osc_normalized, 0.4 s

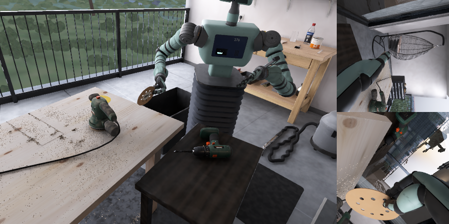R 332 -413 914, 81 -58 -10, 57 82 -9, 0, tips 13 32 104, 21 39 104, 4 43 105. L 489 -36 1140, 0 -89 46, -81 28 52, 25, tips 46 -87 63, 22 -120 83, 3 -129 86. Camera 1412 -335 1434, -86 1 -51, -3 100 7

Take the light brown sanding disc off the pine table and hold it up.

[0.107, 0.268, 0.252, 0.629, -0.426, 0.073, 1.00, 0.009, 0.002, -0.003, 0.000, 0.000, 0.000, 0.000, 0.000, 0.000, -0.013, -0.184, -0.257, -0.355, 0.283, -0.185, 0.39, 0.000, 0.000, 0.000, 0.005, 0.001, 0.002, 0.000, 0.000, 0.000]
